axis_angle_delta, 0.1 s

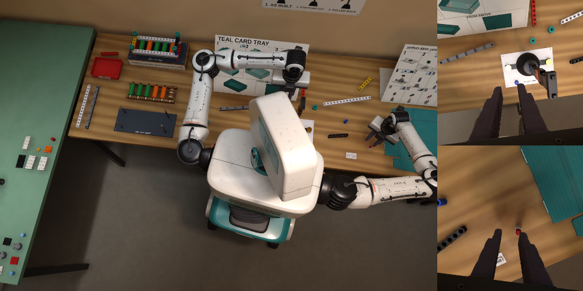R 428 -448 73, 0 0 -100, -44 -90 0, 29. L 412 -10 333, 2 -1 -100, 15 -99 1, 26. Base. Camera -209 29 1524, 28 12 -95, 28 -96 -4

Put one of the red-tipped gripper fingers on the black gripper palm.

right position: -0.7 -1.5 -1.7; rotation: -0.07 -0.11 -0.99 1.3
left position: -0.4 5.4 -2.5; rotation: 0.61 0.80 0.00 1.0
base: 0.0 0.0 0.0
